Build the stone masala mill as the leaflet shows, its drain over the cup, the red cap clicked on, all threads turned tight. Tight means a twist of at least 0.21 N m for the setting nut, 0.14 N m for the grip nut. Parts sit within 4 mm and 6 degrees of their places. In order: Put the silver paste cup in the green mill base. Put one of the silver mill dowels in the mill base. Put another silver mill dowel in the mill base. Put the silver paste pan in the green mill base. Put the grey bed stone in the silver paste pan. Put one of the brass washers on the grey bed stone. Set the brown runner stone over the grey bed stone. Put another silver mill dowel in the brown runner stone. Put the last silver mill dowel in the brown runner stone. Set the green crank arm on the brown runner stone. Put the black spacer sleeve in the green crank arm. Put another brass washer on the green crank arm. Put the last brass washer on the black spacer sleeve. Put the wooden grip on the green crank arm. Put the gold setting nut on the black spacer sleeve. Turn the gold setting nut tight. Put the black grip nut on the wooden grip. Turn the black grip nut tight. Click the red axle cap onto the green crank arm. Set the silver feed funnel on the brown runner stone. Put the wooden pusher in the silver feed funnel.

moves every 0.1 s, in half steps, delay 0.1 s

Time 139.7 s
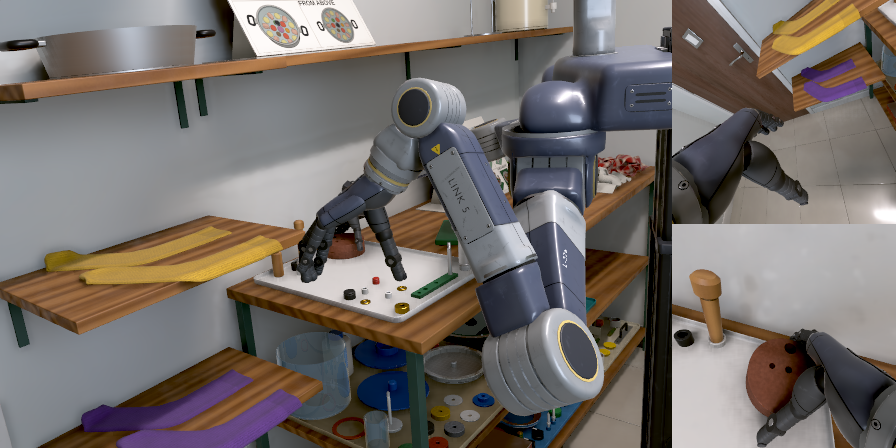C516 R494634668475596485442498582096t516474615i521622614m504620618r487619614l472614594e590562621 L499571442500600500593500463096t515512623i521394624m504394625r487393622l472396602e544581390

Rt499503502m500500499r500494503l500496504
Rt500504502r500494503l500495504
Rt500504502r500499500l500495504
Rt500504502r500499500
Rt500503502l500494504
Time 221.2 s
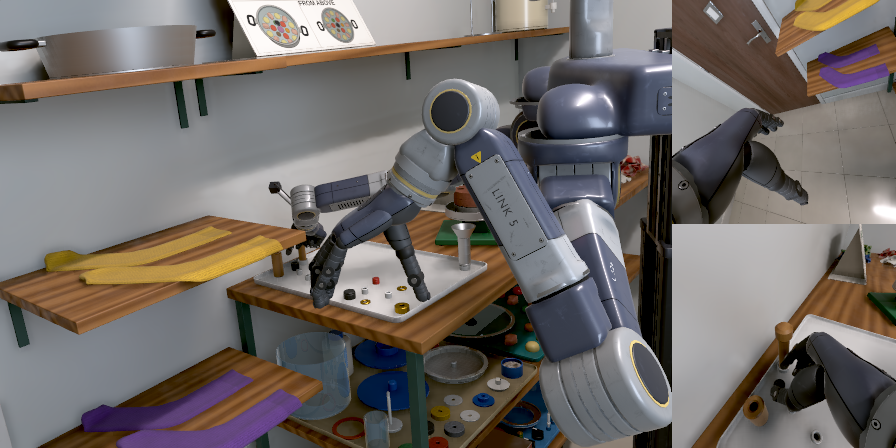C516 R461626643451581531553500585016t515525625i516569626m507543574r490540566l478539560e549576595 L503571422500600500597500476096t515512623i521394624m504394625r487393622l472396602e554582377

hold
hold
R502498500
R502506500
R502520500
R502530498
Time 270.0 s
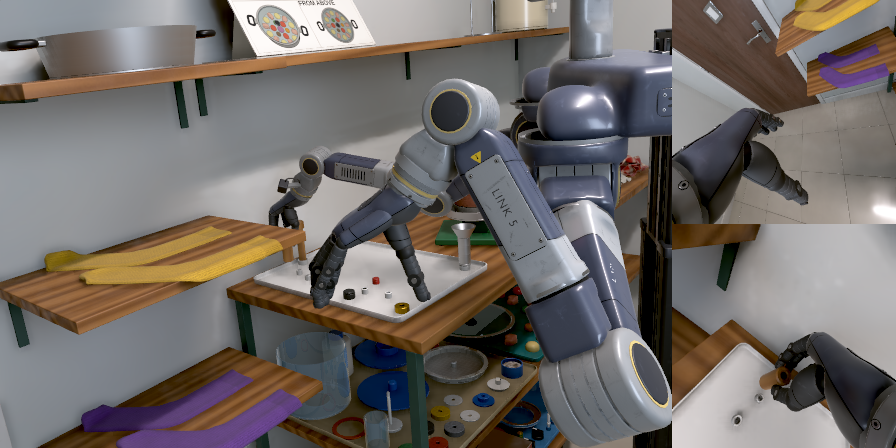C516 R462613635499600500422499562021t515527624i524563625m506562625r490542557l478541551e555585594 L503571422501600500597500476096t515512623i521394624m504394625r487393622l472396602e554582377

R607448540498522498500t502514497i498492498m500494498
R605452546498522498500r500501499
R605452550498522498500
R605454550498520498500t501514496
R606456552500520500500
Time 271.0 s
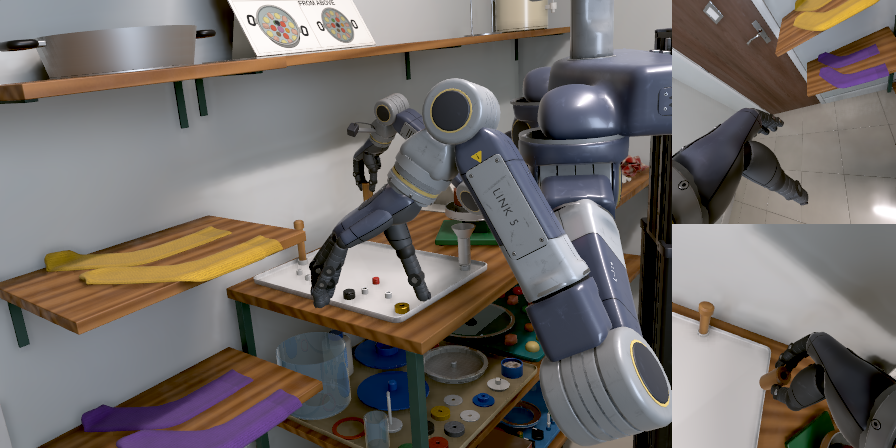C516 R520589663499600500452500588020t515527624i524563626m507562625r490543556l478542551e581588605 L503571423500600500597500476096t515512623i521394624m504394625r487393622l472396602e554582377

R604462556500520498500e539480519
R604462556500520498500
R604464556500520500500
R604464556500520500500
R604466556500520500500
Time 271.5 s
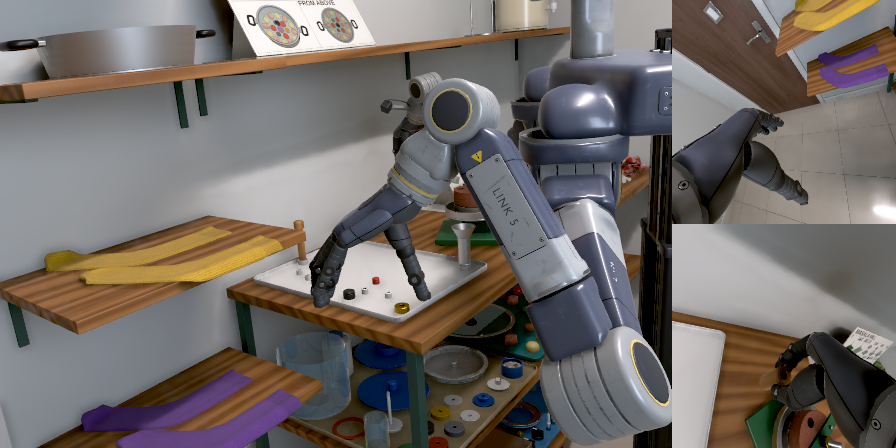C516 R548579678500600500470500595020t515527624i524563626m507562625r490543556l478542551e592582611 L503571423500600500597500476096t515512623i521394624m504394625r487393622l472396602e554582377

R603466558500520500500
R605466558500520500500
R605466558502520498500
R603468558502520498500e538452515
R603468558500520500500
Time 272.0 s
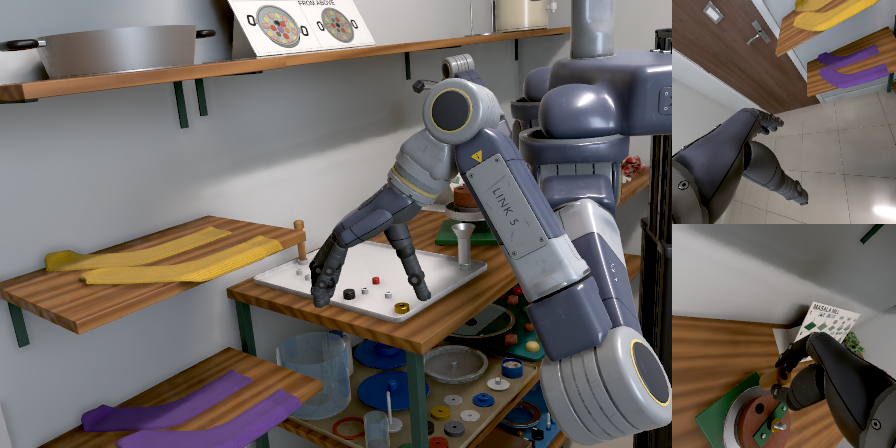C516 R580570697500600499491501600020t515527624i524563626m507562625r490543556l478542551e602570615 L503571423500600500597500476096t515512623i521394624m504394625r487393622l472396602e554582377

R600472555502520500500
R592476551502520500500
R572486540502514500500
R552494528502508498500
R528508515
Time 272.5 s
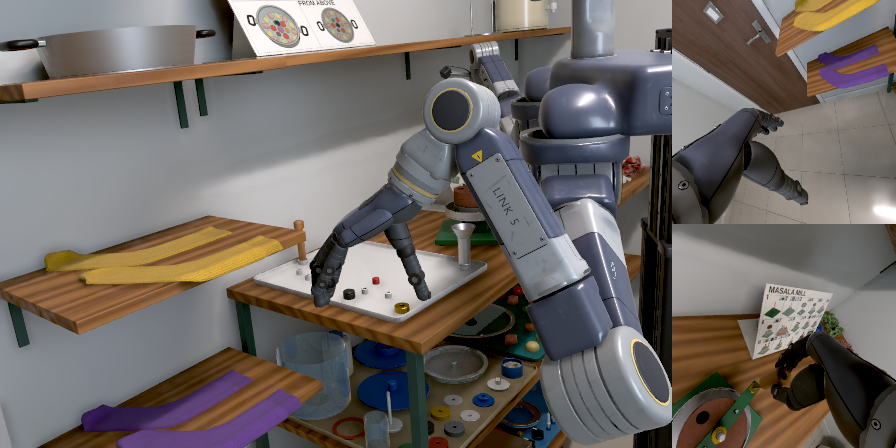C516 R600566708500600499504501600020t515527624i524563626m507562625r490543556l478542551e607556617 L503571423500600500597500476096t515512623i521394624m504394625r487393622l472396602e554582377

R509516504
R500512498
R500502498
hold
hold
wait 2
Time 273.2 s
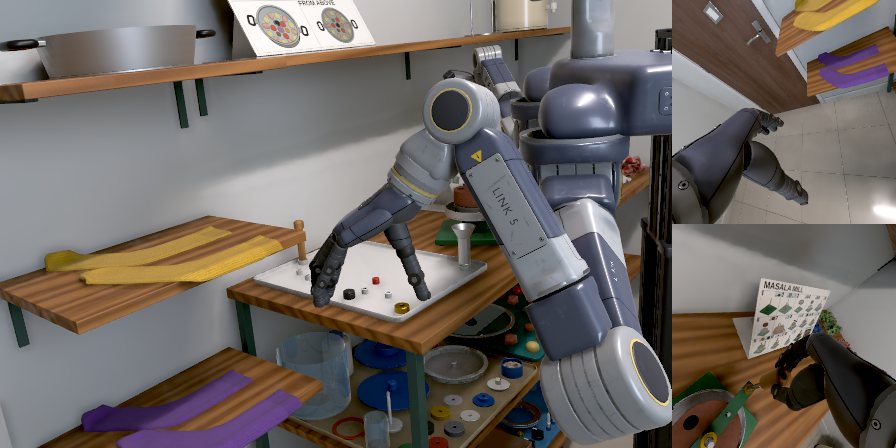C516 R600568708500600500504500600020t515527624i524563626m507562625r490543556l478542551e608558617 L503571423500600500597500476096t515512623i521394624m504394625r487393622l472396602e554582377

R501498496
hold
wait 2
R501500496496500501500
R501502496494500501500
R501500496496500501500
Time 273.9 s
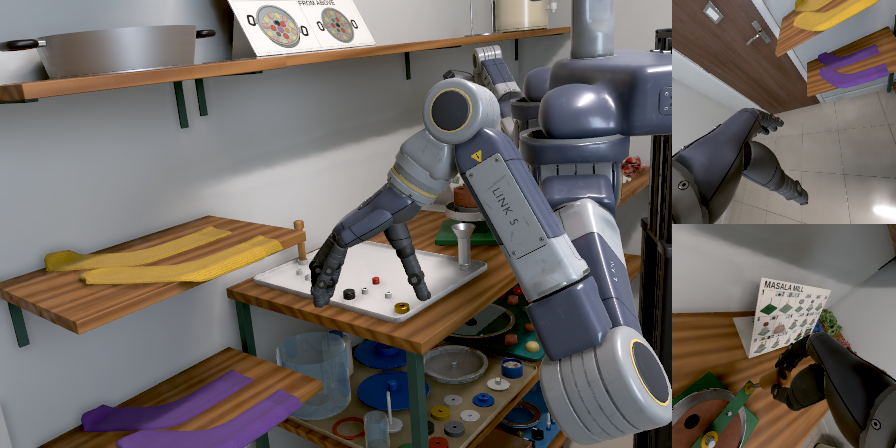C516 R600569708500600498504502600020t515527624i524563626m507562625r490543556l478542551e607557617 L503571423500600500597500476096t515512623i521394624m504394625r487393622l472396602e554582377

hold
hold
R500502498
R500506498
R500506498
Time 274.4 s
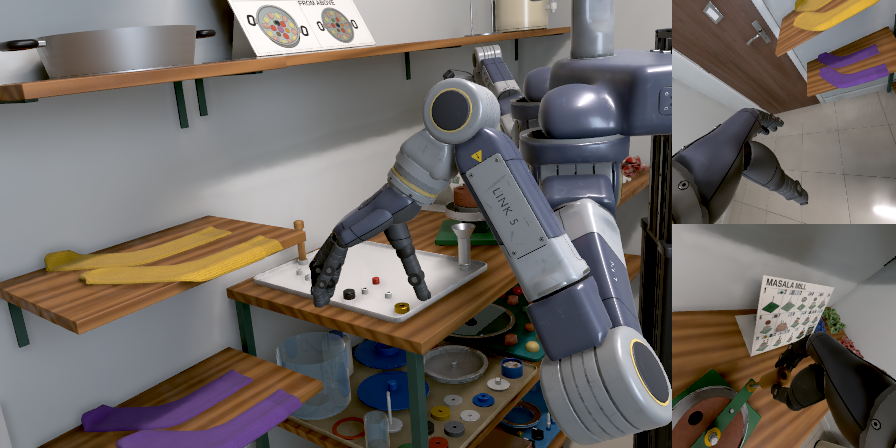C516 R599570708499600497504503600020t515527624i524563626m507562625r490543556l478542551e607557617 L503571423500600500597500476096t515512623i521394624m504394625r487393622l472396602e554582377

R502506498
hold
hold
hold
R501516496
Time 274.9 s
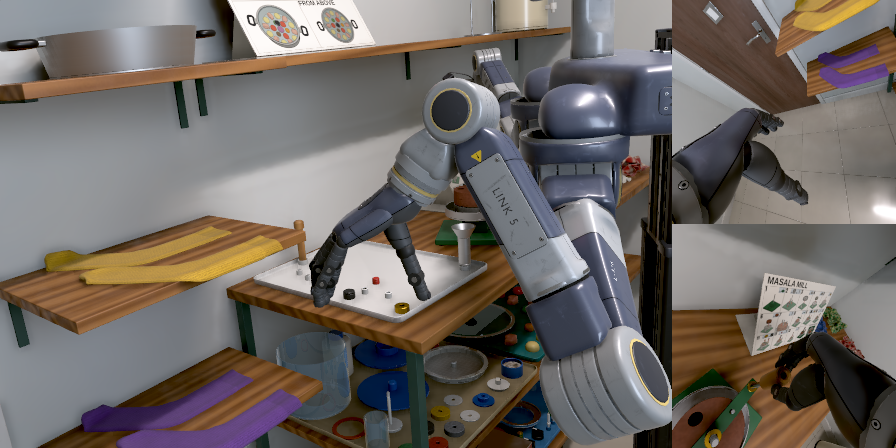C516 R599571708499600497504503600020t515527624i524563626m507562625r490543556l478542551e607558617 L503571423500600500597500476096t515512623i521394624m504394625r487393622l472396602e554582377

R501536496
R500548498
R500550500
R498548500
R496544497
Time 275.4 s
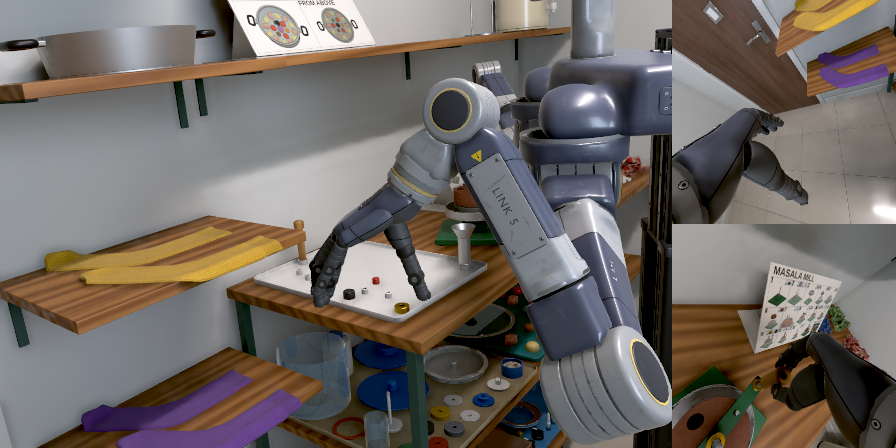C516 R599582708499600497504503600020t515527624i524564626m507562625r490543556l478542551e607567615 L503571423500600500597500476096t515512623i521394624m504394625r487393622l472396602e554582377

R496534497
R498522498
R500510498
hold
hold
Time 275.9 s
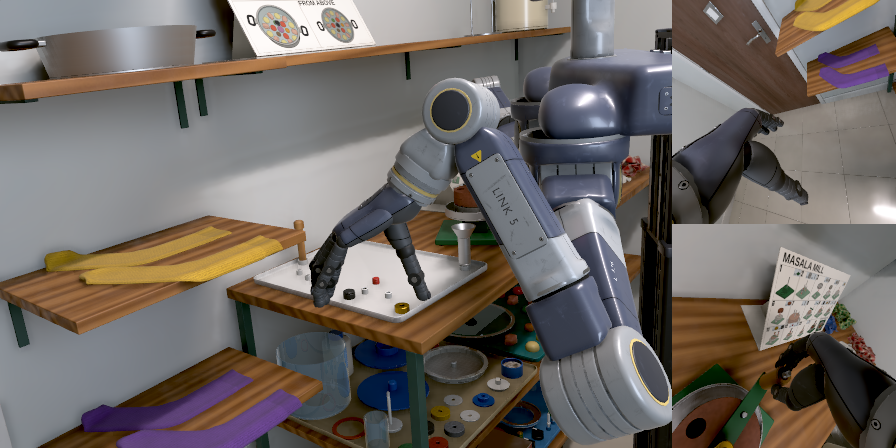C516 R598589708499600497504503600020t515527624i524563626m507562625r490543556l478542551e607571614 L503571423500600500597500476096t515512623i521394624m504394625r487393622l472396602e554582377

Rt501510497i499494498m499496498
Rt500503499i500498499m500498499
Rt500499500i500501500m500501500
Rt500498500i500502500m501502500
Rt500497500i500503500m500503500
Rt500496500i500504500m500504500
